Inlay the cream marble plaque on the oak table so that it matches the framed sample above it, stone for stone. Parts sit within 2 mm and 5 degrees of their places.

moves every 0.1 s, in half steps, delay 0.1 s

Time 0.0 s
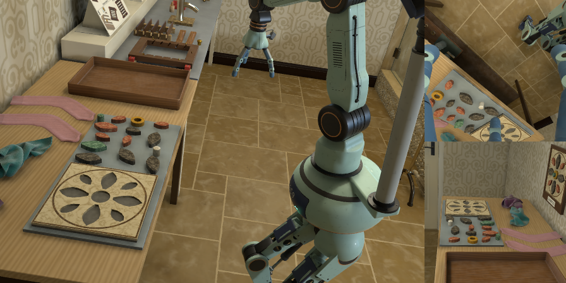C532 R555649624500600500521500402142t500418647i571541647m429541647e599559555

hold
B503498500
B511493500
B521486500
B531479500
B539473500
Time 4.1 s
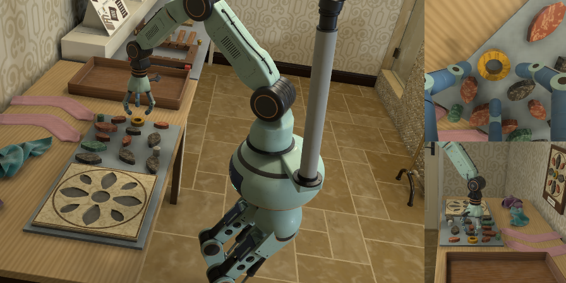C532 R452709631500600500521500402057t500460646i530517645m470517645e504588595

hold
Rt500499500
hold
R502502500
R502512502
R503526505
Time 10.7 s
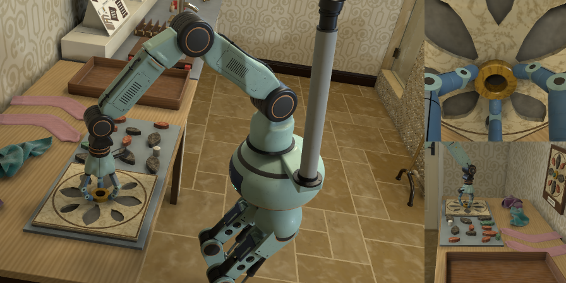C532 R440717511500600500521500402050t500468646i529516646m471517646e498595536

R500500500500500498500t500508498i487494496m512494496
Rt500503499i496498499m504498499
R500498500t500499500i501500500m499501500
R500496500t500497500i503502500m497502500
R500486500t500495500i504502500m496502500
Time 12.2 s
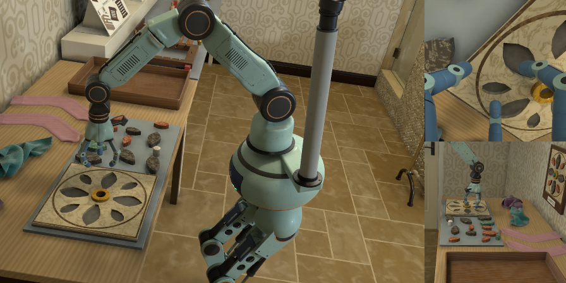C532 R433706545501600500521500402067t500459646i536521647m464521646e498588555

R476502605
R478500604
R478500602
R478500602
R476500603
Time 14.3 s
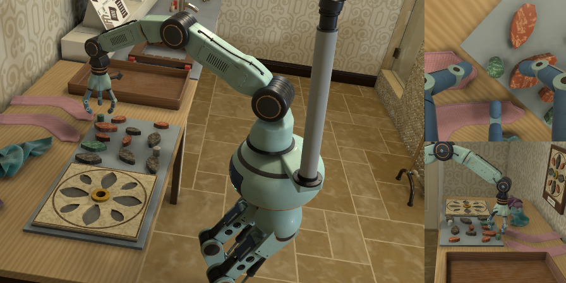C532 R415708629501600500521500402067t500459646i536521647m464521646e488612595

R500508500i490494500m510494500
R502514500500500502500t500502499i497498499m503498499
R502518500t500506498i491495497m509495497
R502520500t500502500i497499500m502499500
R500524500t500507499i492496498m508495498
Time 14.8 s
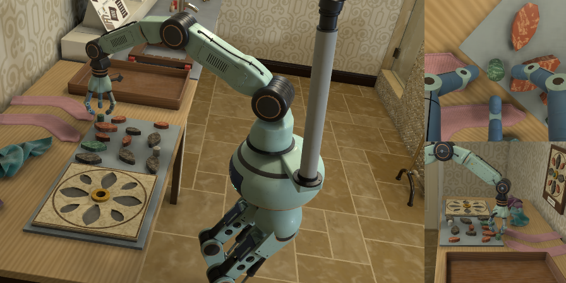C532 R416712629500600500521500402042t500470645i525514645m475514645e487613595

R500524500t500509497i489494496m511494496
R500520500t500500501i499499500m501499500
R500510500t500496502i505503503m495503503
hold
Ri505503502m495503502
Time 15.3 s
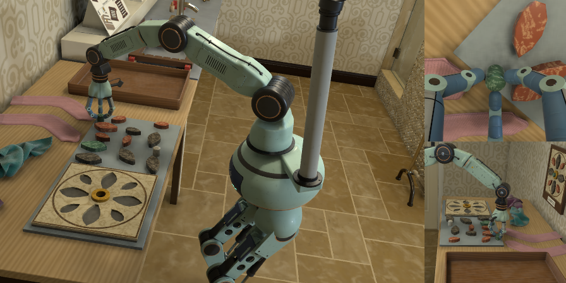C532 R416716629500600500521500402032t500474646i520512645m480512645e486616596

hold
Rt500506500i494497500m505497500
Rt500503500i498499499m502499499
Rt500505498i492495497m508495497
Rt500505500i495497500m504497500
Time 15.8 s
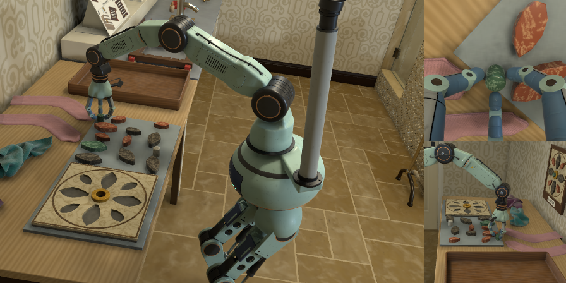C532 R416716629500600500521500402033t500475646i521512646m479512646e486616596

Ri497498501m503498501
Rt500502501i498499501m502499501
Rt500504500i497498500m504498500
Rt500503499i495497498m505497498
Rt500507497i490494495m510495495
Rt500510495i486492492m514492492
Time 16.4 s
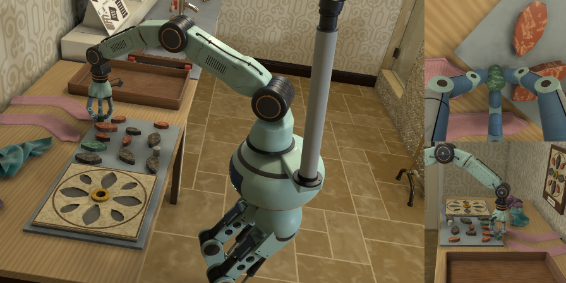C532 R416716629500600500521500402023t500480646i517510647m483510646e486616596

R500498500i486492492
R500488500t500510495
R500476500i486492493
R501456496
R503442486t500511495
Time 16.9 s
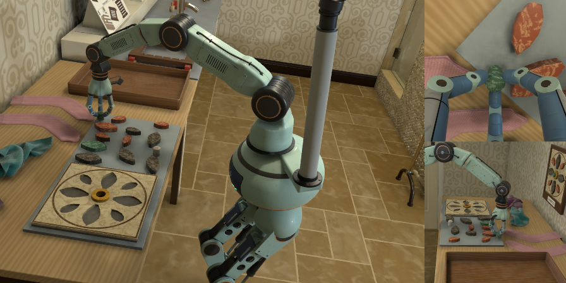C532 R416713629500600500521500402022t500481646i516509646m484509646e487614596

R509444457i485492492m514492492
R516458426
R519476408
R521492402
R521498402
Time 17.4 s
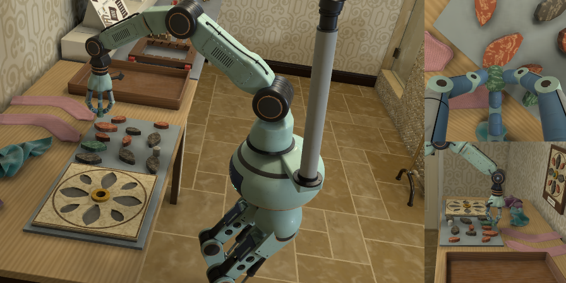C532 R420702609499600500521500402022t500481646i516509646m484509645e492598584

R521498400
R523498399
R523500399
R521500400
R521500400
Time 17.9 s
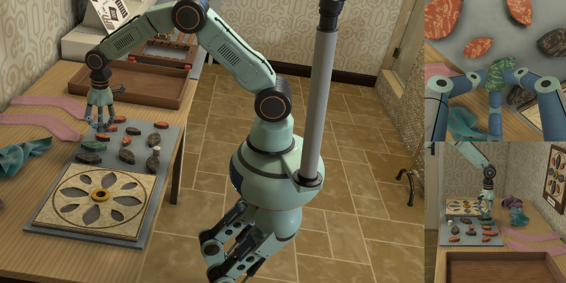C532 R426702581499600501521501402022t500481646i516509646m484509645e496589570

R521500400
R521498400
R523500403
R521500400
R521500400
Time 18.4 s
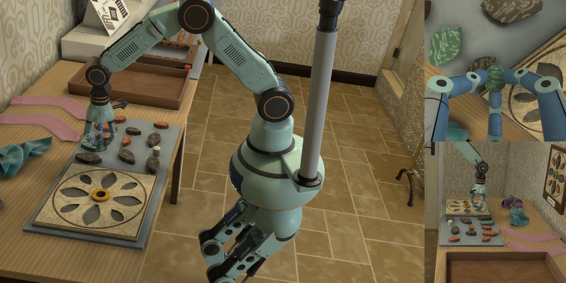C532 R432702553500600501521501402022t500481646i516509646m484509645e500585558

R521500400
R521500400
R521500402
R523500401
R522504405
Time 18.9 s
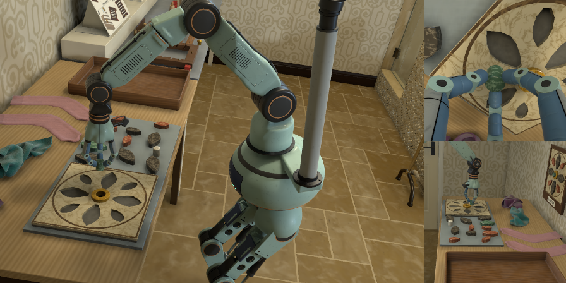C532 R437702526500600501521501402022t500481646i516509646m484509645e503585546

R518510416
R514516435
R508520463
R504520482
R501512494
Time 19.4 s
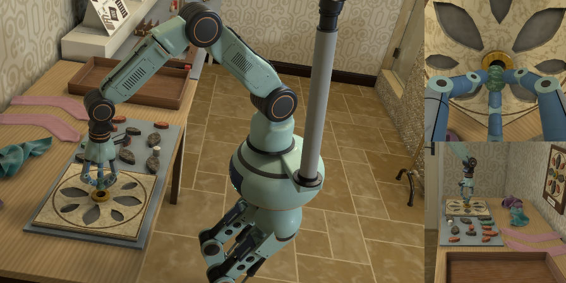C532 R441706511500600500521500402022t500481646i516509646m484509645e502589538

hold
R500500500
hold
R500502500
R500506500502500502500
R500512500
R500512498i486491492m513492493
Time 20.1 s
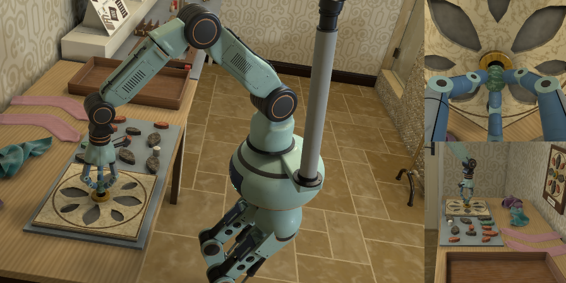C532 R441707510499600501521501402022t500481646i516509646m484509645e502589538

R500512500
R500512500
R500512500
R500514500
R500516500
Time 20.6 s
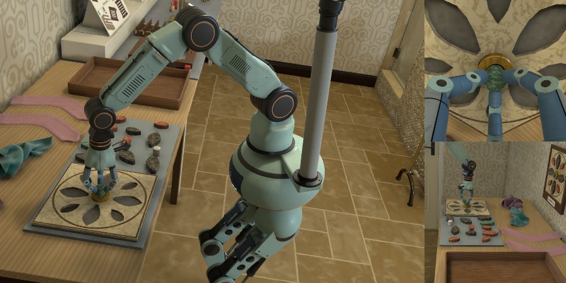C532 R441711510499600501521501402022t500481646i516509646m484509645e500591537

R500518500
R500516500
R500510500
R500502500500500502500
hold
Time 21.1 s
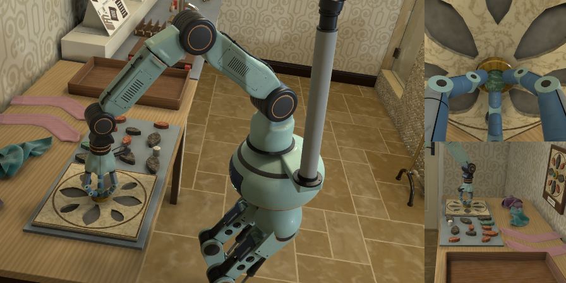C532 R441715510499600501521501402022t500481646i516509646m484509645e499593536

hold
Rt500509496i489493495m510494495
R500500500t500503499i496498499m503498499
R500498500t500499500i501501500m499501500
R500496500t500497500i503502500m497502500
R500488502t500495500i504502500m496502500
R500478508t500482500i516509500m484509500
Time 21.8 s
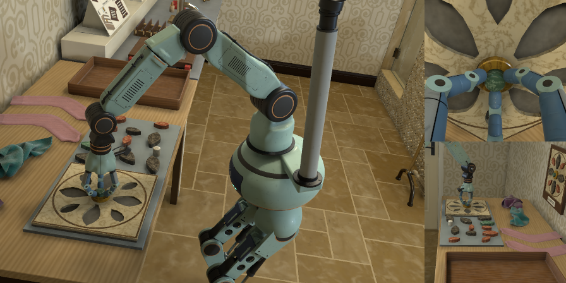C532 R441713510498600501521501402028t500478646i519511646m481511646e500592537

R505468526500508500500t500479500i519511500m482511500
R507464546500518500500t500484500i515509500m485509500
R511474572500530498500i508505500m492505500
R515486591500542498500
R516494599500548500500
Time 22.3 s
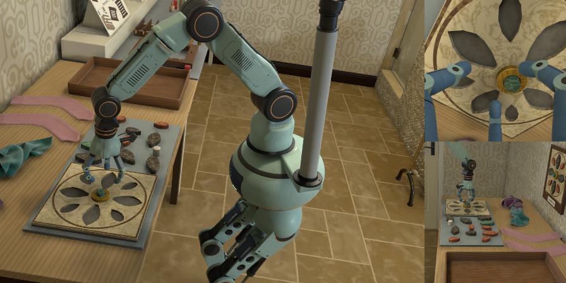C532 R443706523499600501504501400068t500458646i536521646m464521646e503586542

R518498600500548500500
R518498598500548498500
R516498599500550498500
R516500599500550500500
R516502599500548500500
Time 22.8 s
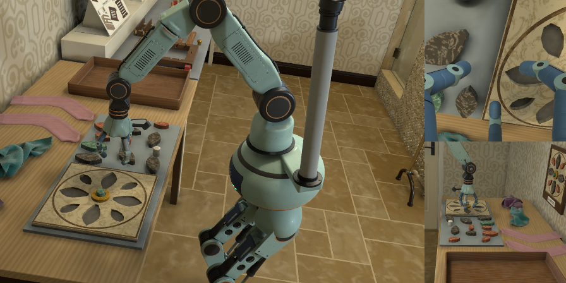C532 R448706553499600500453500412069t500457646i537521646m463521646e507579558

R513506583500544498500
R511510566500542498500
R507516542500532498500
R504516521500520498500
R502510509502510500500
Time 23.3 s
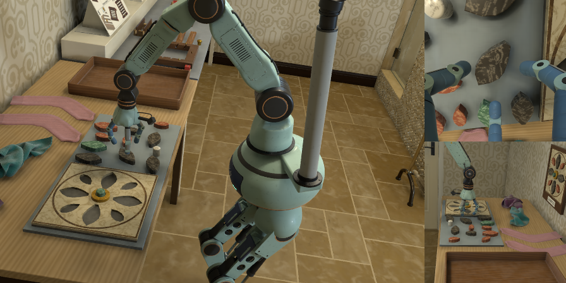C532 R451708569500600500428500431069t500457646i537521646m463521646e506579564

hold
R500500500
hold
R498502500
R496514499500502500500
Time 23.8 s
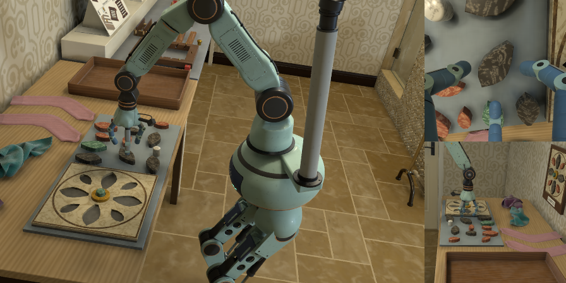C532 R451709569500600500426500433069t500457646i537521646m463521646e505580565

R494528499
R496534499498502500500
R498538500
R500532500500500500500
R502522498
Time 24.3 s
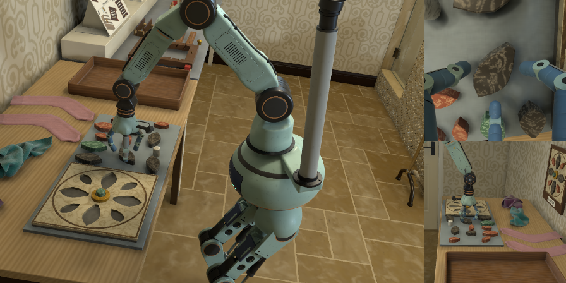C532 R450718569500600500425500434069t500457646i537521646m463521646e501584565

R500510500
hold
R500500500
hold
Rt500506500i495497500m505497500
Rt500501500i499499500m501499500
Rt500506499i493496499m507496499
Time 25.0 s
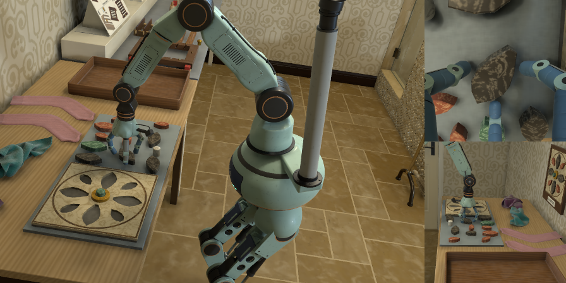C532 R450720569500600500425500434065t500460646i535520646m465520646e499586565

Rt500505500i496498500m504498500
Rt500504500
Rt500504501i497498501m503498501
Rt500499500i497498500m503498500
Rt500502499
Rt500508498i491495497m509495497
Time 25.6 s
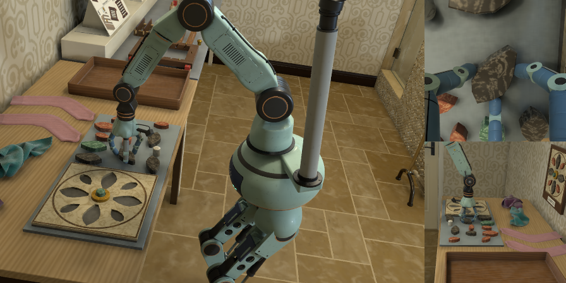C532 R450719569500600500425500434054t500464646i530517647m470517646e499586565

Rt500513496i485491494m514492494
R500498500t500514496i485491494m515491494
R500488500m513491495
R500474500i490491496m510490496
R497456495500494500500i490490496
R491444484500488500500i491490496
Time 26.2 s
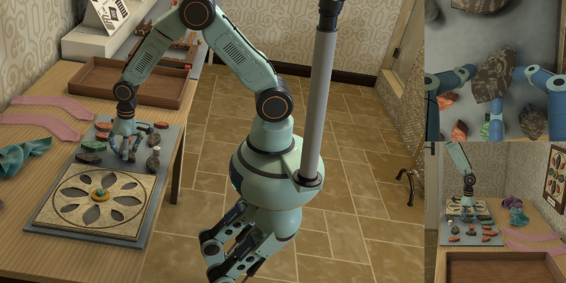C532 R450716569500600500425500434048t500465646i526517645m474517645e502583564

R477448456500482500500
R462460429500476500500
R453480412500472500500t500513496i491489496m509489496
R450494408500470500500
R450500406500470500500
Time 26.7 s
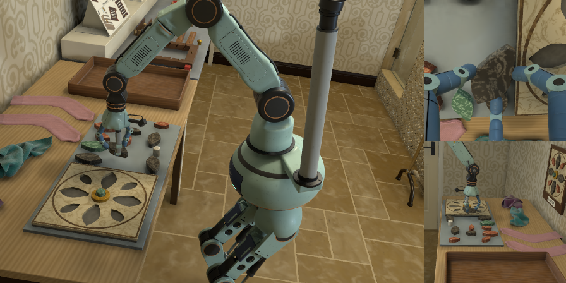C532 R441705552500600500441500419048t500465646i526516645m474516645e502583556

R452500408500470500500
R452500408498470500500
R452500408498470502500i492489496m508489496
R452502410500470502500
R452506410500470502500
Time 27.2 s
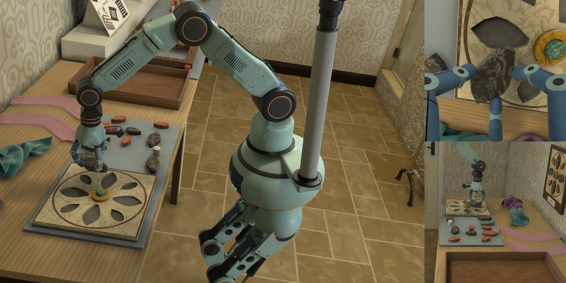C532 R427705527500600500467501406048t500464646i526516645m474516645e495595544

R461516424498472500500
R473524445498474500500i493490497m507489497
R484526470500480502500
R491524486500488502500
hold
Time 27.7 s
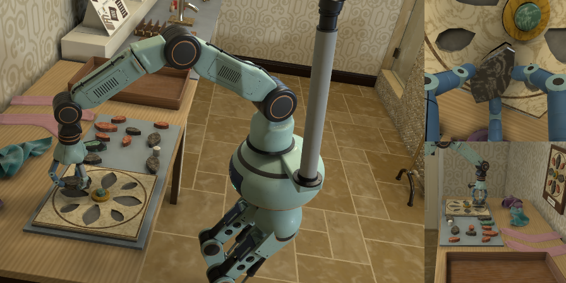C532 R419710512501600501488501401049t500464646i526515645m474515645e490606537

R500504500500498502500
Ri494489497
hold
hold
R500506500500502498500i494489497m506489497
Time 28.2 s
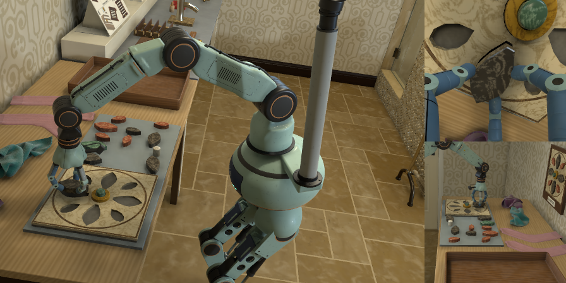C532 R419712511500600501491501400049t500464646i526515646m474515645e490607537

R500512498502504498500
R500512498
R500510498
R500510500
R500510500
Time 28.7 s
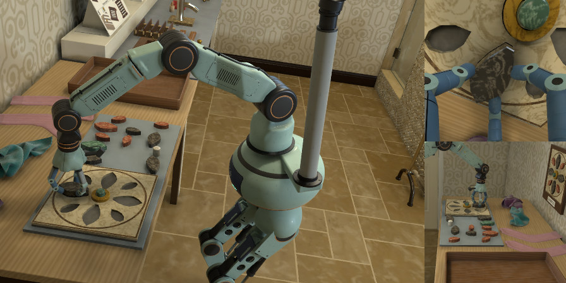C532 R419715511500600502489502401049t500463646i526515646m474515646e489609536

R500510500
R500510500i495489497m505489497
R500506500
hold
hold
